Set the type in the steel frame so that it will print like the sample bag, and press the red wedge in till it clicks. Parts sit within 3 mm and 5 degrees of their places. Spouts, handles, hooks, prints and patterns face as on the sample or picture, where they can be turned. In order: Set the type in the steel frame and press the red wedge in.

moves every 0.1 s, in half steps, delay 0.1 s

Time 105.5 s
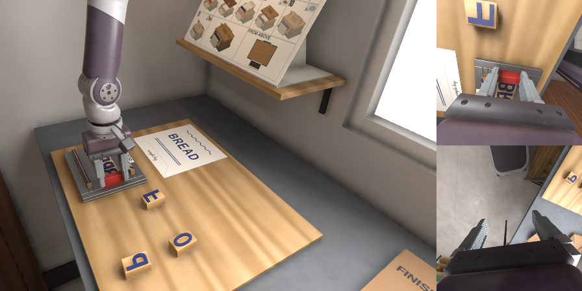C533 R445559267500600500542500591094e415439267 L446618392500600500416500446045e451492396

hold
hold
L498498500500500500514
hold
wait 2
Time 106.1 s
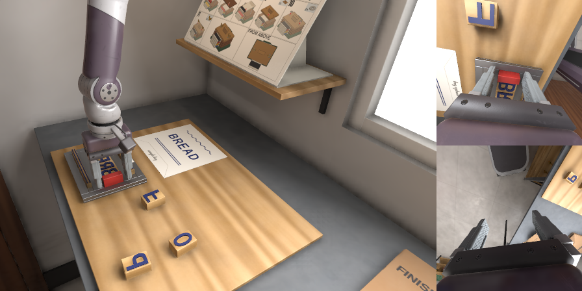C533 R445559267500600500542500591094e415439267 L446618392500600500416500446059e451492397

L498490499
L498476499
L496468501500500500503
L495468503
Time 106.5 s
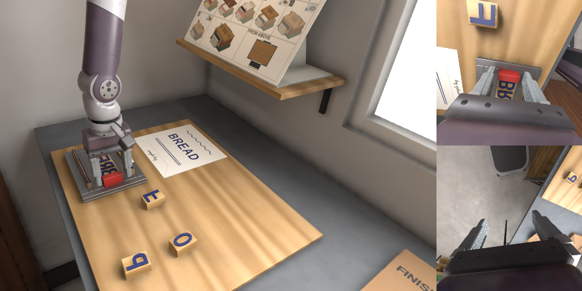C533 R445559267500600500542500591094e415439267 L446616392500600500416500446059e450489396

L489460513500500500513
L479444530
L473432540500500500514
L468424545
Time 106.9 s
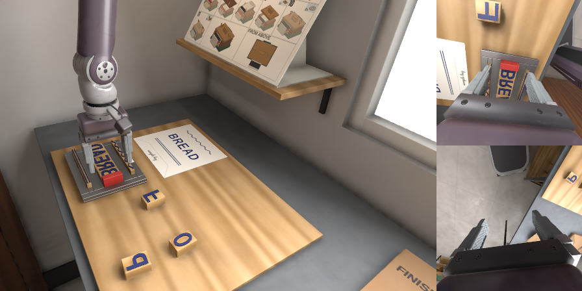C533 R445559267500600500542500591094e415439267 L444607396500600500416500446075e446480398

L471432540500500500505
L480450528
L489472515
L495488505
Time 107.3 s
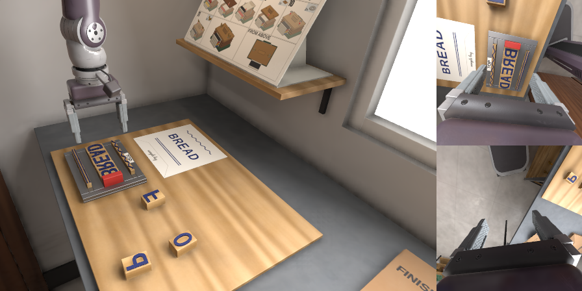C533 R445559267500600500542500591094e415439267 L438593404500600500416500446094e436466400

hold
hold
hold
hold
